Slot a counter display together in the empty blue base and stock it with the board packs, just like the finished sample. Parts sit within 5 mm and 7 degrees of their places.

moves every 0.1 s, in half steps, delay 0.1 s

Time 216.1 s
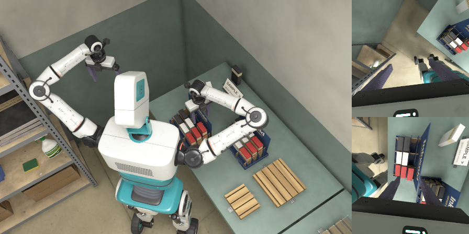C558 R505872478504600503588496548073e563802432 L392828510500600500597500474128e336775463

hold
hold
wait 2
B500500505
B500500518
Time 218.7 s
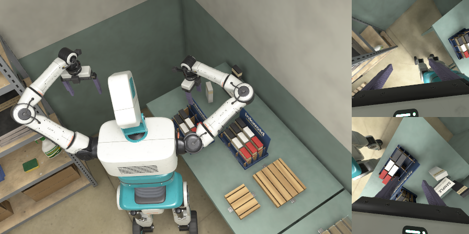C558 R503871515510600498545498589082e553807468 L366828494500600500600500502128e325775433

R578512578495464488500
R578514578497464488500
R578516580499464486500
R578516580499464486500
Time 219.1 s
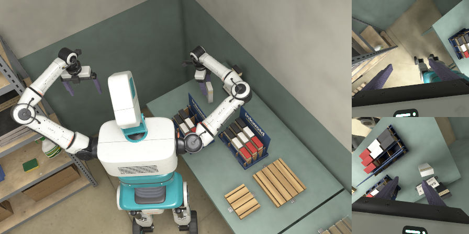C558 R520874532518598498519499598082e550809472 L366828494500600500600500502128e325775433

R576516582499462486500
R576518582501462486500
R578520582501464486500
R578520582501464488500
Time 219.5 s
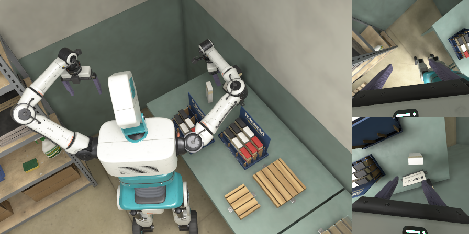C558 R537877549527596503492499600082e546812479 L366828494500600500600500502128e325775433

R576522584503462488500
R574524585505462486500
R572528585505464486500
R568532579505466488500
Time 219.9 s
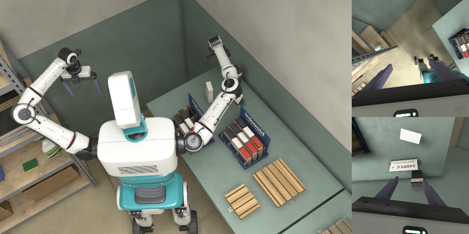C558 R553882567533594512465501594082e539818486 L366828494500600500600500502128e325775433

R551530560506474492500
R530526539506484494500
R511514519
R502504508
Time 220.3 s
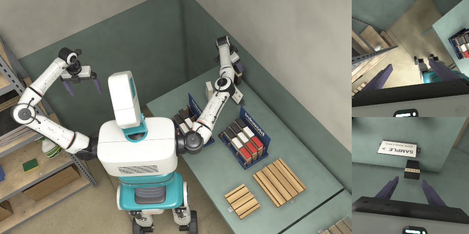C558 R563889578535592519450501587082e534824490 L366828494500600500600500502128e325775433

hold
hold
R500514504502498500500
R500530504
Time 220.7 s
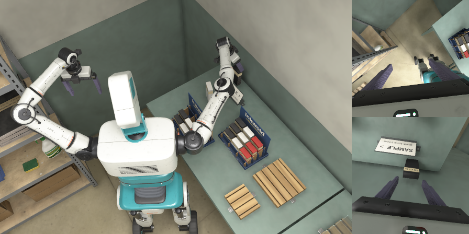C558 R563889578536591520450500587082e535824489 L366828494500600500600500502128e325775433

R500542502500498500500
R500544502
R500536502
R500524500
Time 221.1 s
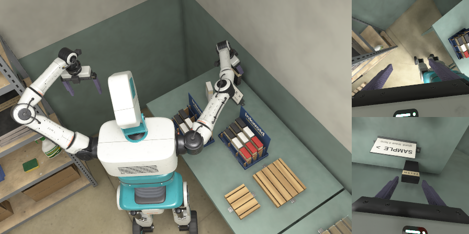C558 R563898579535591521449500586082e534829490 L366828494500600500600500502128e325775433

R500512500
hold
hold
R500500500500500500460
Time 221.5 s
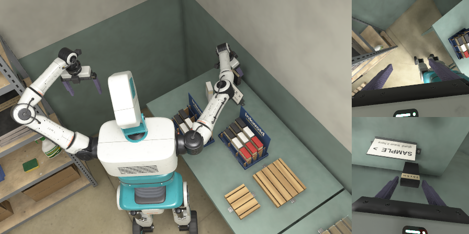C558 R563900579535591521449500586082e534829490 L366828494500600500600500502128e325775433

R500500500500500500460
R500500500500500500460
hold
R500500500500500500460
R500500500500500500490
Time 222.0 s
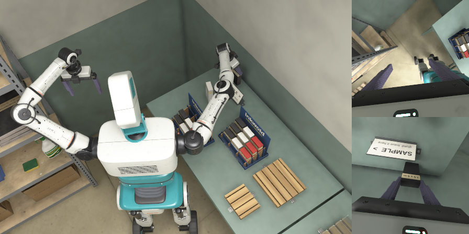C558 R563900579535591521449500586063e534829490 L366828494500600500600500502128e325775433

R500500500500500500490
R500500500500500500490
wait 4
R500482500
R500464500
R498438498
R494420494
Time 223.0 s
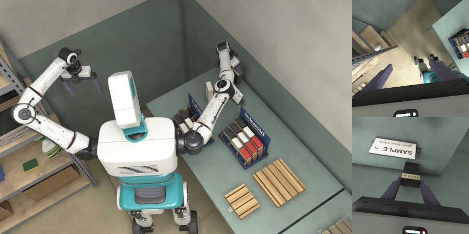C558 R563895579535591521449500586063e535826489 L366828495500600500600500502128e325775433

R481408483e515444483
R466408470e527438469
R454416456e532442462
R445426449
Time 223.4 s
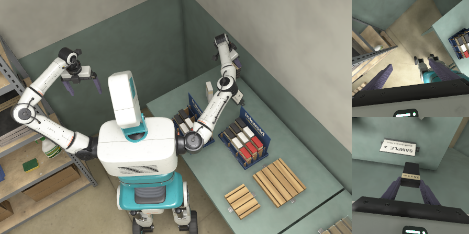C558 R558876574536591522449500586063e540814483 L366828494500600500600500502128e325775433

R439434443
R433440439
R429444435500502502500
R429448433
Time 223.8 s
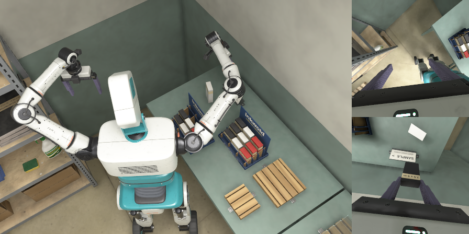C558 R544862561536591522449499586063e546805475 L366828494500600500600500502128e325775433

R429454433
R425458434
R425460432498502500500e495470484
R423462430e491468486
